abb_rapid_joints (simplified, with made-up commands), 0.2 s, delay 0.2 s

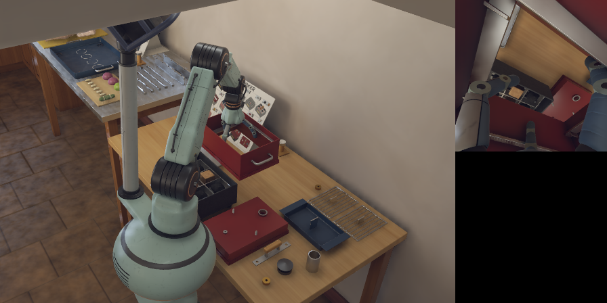R joints -35 31 98 -3 46 127, 423 301 240, 0 1 -100, 0 -100 -1, 131, tips 0 -31 145, 83 46 139, -82 47 140. Torso joints 311. Base. Camera -533 -972 1301, 48 66 -58, 81 -58 2
MoveAbsJ [-35.1,31.4,97.9,-3.5,46.0,127.2], v10, fine, tool0;
g_MoveTo 130.8;
Set_thumb [0.0,-30.7,145.2];
Set_index [83.4,46.3,138.7];
Set_middle [-81.8,46.5,140.0];
Set_torso [311.3];
Set_base [0.0,0.0,0.0];

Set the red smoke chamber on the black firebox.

MoveAbsJ [-42.2,26.3,107.5,-5.0,42.7,135.6], v200, fine, tool0;
g_MoveTo 142.1;
Set_thumb [0.0,-30.6,145.2];
Set_index [93.8,49.1,131.1];
Set_middle [-94.0,49.6,131.8];
Set_base [0.0,0.1,0.0];
